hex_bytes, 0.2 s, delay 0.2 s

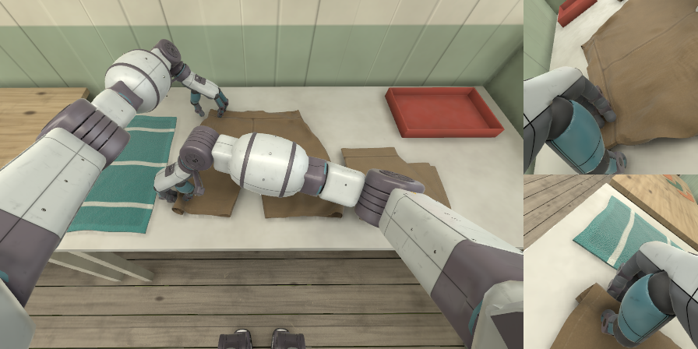R -254 687 346, 4 100 1, -100 4 1, 15, tips 23 46 148, 30 77 151, 6 87 152. L -205 685 722, -1 100 0, -100 -1 -4, 49, tips 21 -23 153, 30 -93 154, 6 -93 154. Base. Head 0 58. Camera 707, 0 85 53, 100 0 0

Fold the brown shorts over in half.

8037E280C800800800E637FE7CB81080080480D8007EF8068027E47FF800800800AEB8027D58007FF81C80080081F800800800800800800
